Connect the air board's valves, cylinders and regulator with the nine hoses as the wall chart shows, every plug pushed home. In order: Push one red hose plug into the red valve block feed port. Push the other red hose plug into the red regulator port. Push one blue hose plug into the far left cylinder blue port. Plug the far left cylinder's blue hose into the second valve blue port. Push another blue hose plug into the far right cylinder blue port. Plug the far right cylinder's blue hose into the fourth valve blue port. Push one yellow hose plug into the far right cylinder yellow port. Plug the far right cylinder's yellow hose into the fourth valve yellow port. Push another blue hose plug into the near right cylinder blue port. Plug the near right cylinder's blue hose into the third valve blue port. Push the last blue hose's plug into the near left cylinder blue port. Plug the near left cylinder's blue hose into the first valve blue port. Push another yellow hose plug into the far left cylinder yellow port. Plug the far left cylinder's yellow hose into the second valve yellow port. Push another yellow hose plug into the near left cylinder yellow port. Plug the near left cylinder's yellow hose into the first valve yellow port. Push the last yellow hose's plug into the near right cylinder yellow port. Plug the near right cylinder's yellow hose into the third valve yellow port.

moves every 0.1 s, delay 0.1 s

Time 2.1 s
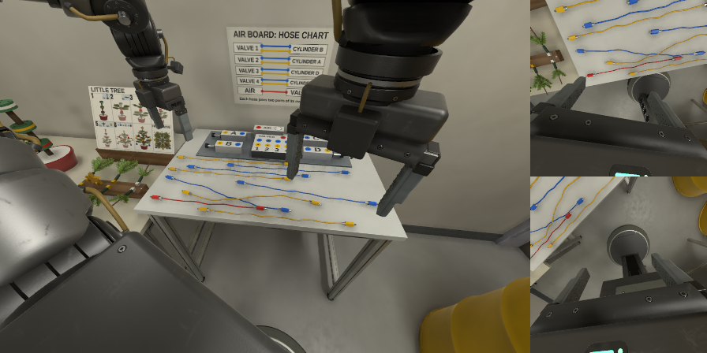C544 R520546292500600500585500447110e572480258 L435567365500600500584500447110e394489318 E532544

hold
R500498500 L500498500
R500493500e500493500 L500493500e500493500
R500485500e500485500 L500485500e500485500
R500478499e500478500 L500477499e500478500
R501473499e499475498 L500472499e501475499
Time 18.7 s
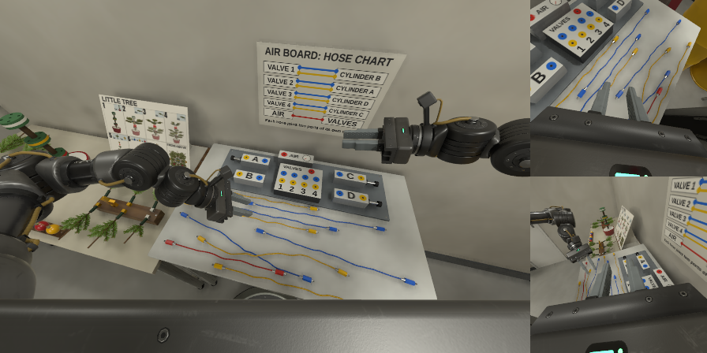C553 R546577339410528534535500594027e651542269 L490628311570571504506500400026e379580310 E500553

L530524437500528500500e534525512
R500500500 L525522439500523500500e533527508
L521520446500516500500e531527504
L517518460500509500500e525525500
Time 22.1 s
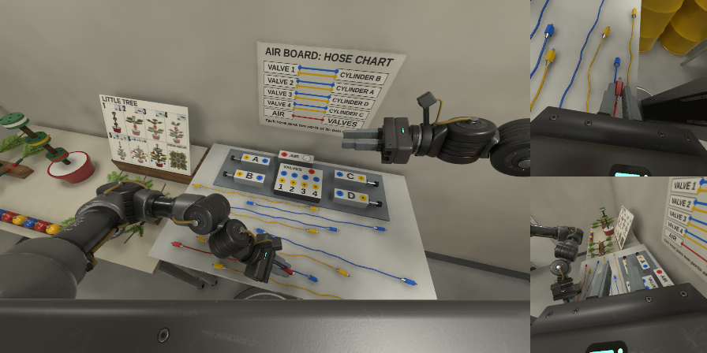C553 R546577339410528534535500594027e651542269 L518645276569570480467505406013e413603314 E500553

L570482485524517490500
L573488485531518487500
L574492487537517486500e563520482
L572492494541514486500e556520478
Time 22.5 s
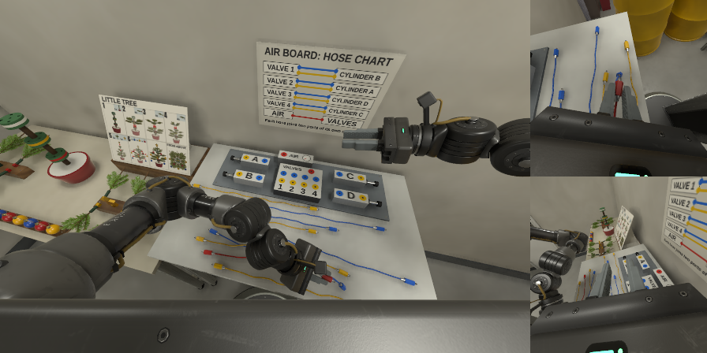C553 R546577339410527534535500594027e650542269 L546640271575565489451544425013e440607313 E500553

L563488513544512489500e546507486
L548483534545509494500e533490501
L518479555546508499500e512469519
L490478566546507504500e492456531
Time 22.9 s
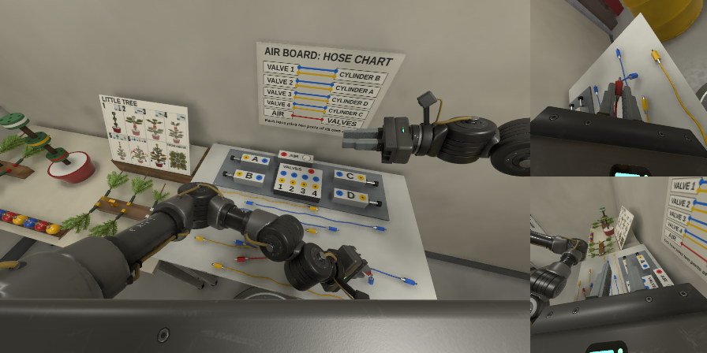C553 R546577339410527534535500594027e650542269 L565634281581557513449580470013e454604313 E500553

L469479570545507510500
L460480569544506515500
L459482566541507521500
L459484566539507525500e494442521
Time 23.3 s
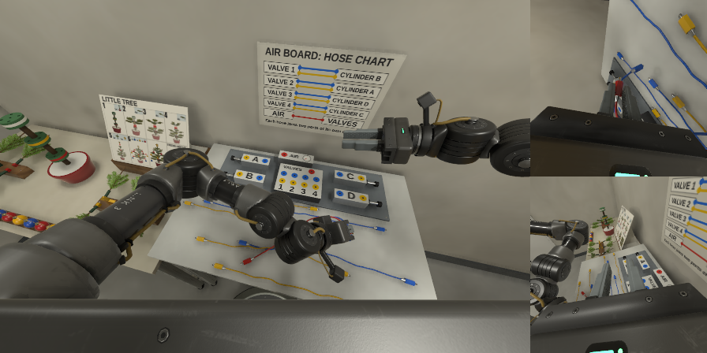C553 R546577339410528534535500594027e651542269 L552626306574555538435572523013e448584325 E500553

L461486568535507530500e504441517
L463489570530507533500e508441512
L468493572522505533500e508447507
L475498574515502531500
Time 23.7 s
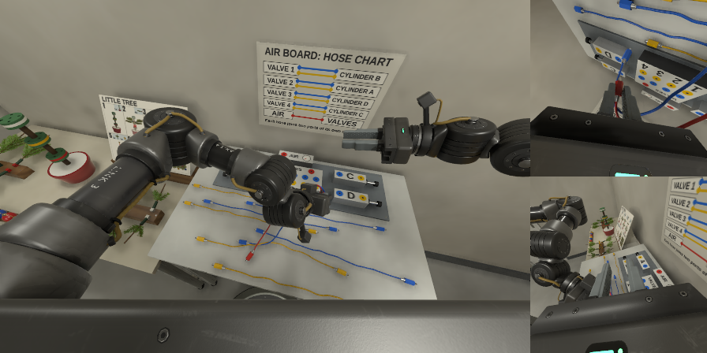C553 R546577339410527534535500594027e650542269 L539621333556561556419526552013e448562330 E500553

L491507573507498525500
L507515568502496518500
L518525559499496510500
L521530549498496504500
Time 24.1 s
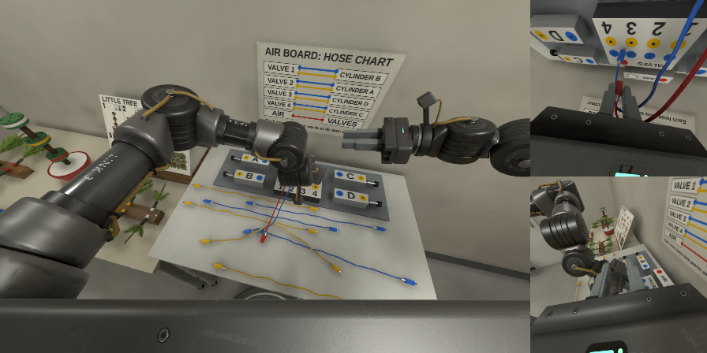C553 R546577339410528534535500594027e650542269 L539626359536570561414501551013e455556329 E500553

L517533535
L512530522
L506525512
L503519506
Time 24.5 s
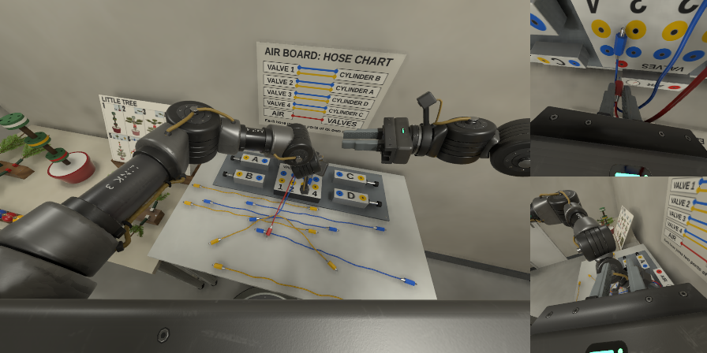C553 R546577339410528534535500594027e650542269 L545637370534571561413500549013e462564326 E500553

L502514502
L501509501
hold
L500502499
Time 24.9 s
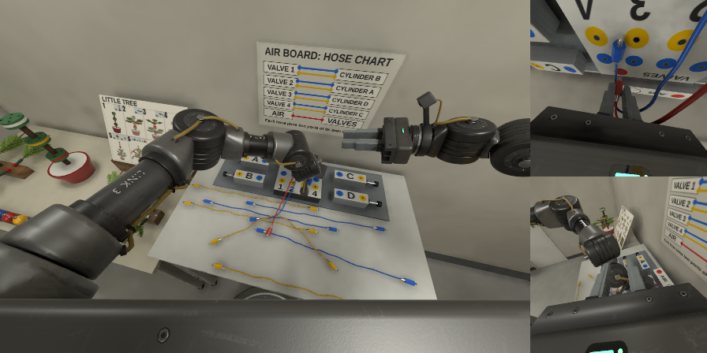C553 R546577339410527534535500594027e650542269 L545641371535571561413501549013e462566326 E500553

hold
hold
hold
hold
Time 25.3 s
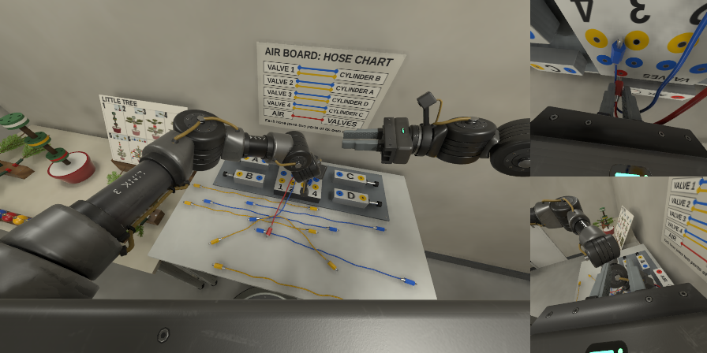C553 R546577339410527534535500594027e650542269 L545642371535571561413501549013e462566326 E500553

L500500500
L500502500
L500503500
L500505500
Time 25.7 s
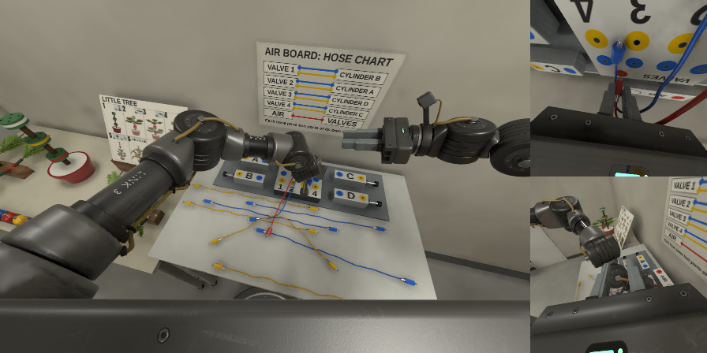C553 R546577339410527534535500594027e650542269 L545642371535571561413501549013e463567326 E500553

L500505500
L500506500
L500506499
L500506499
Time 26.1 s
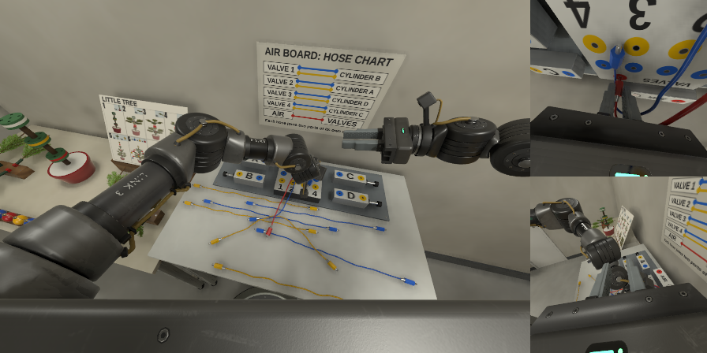C553 R546577339410527534535500594027e650542269 L546644371535571561413501548013e463568325 E500553

L500507499
L500508499499500501500
L500510499
L500511499
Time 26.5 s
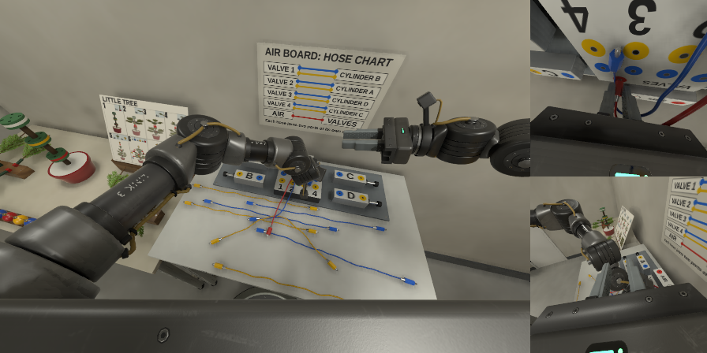C553 R546577339410527534535500594027e651542269 L546645371534570562412500548013e464569325 E500553

L500513499
L500513499
L500501501499500500500
L500501500
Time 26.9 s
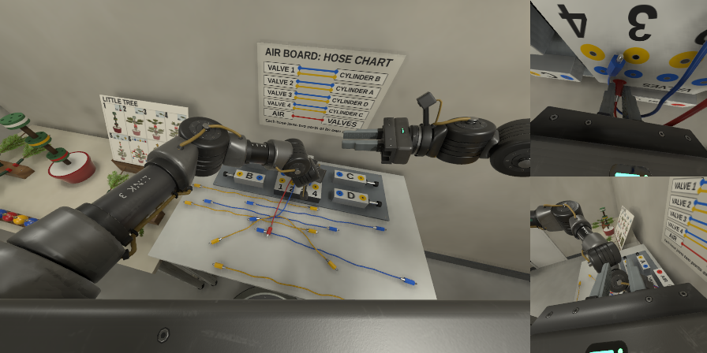C553 R546577339410527534535500594027e651542270 L546646371535570563412500548013e464570325 E500553

hold
hold
hold
hold
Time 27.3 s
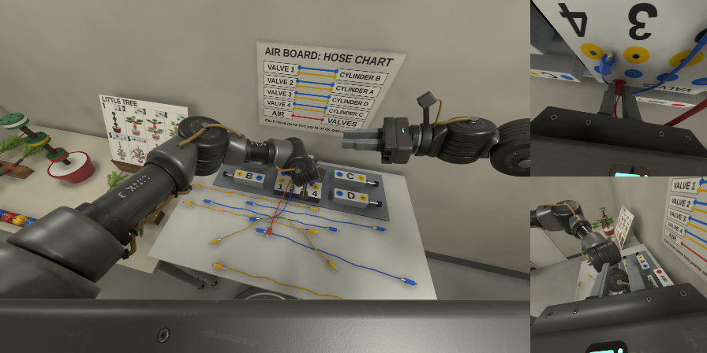C553 R546577339410527534535500594027e651542269 L546646371535570562412501548013e464570325 E500553

L500500500498501501500
L500499500
hold
hold
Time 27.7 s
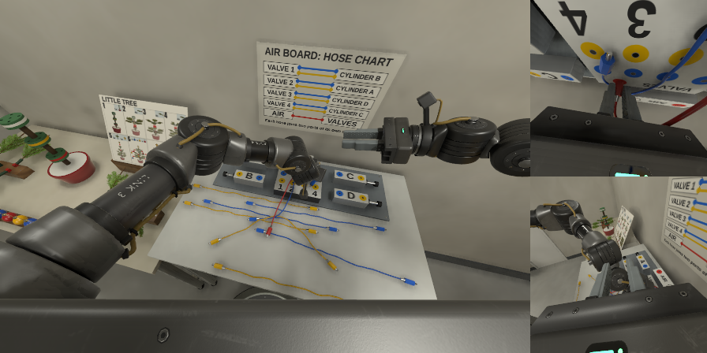C553 R546577339410527534535500594027e650542269 L546646371534572561413501549013e463569325 E500553

hold
hold
L499498499
hold
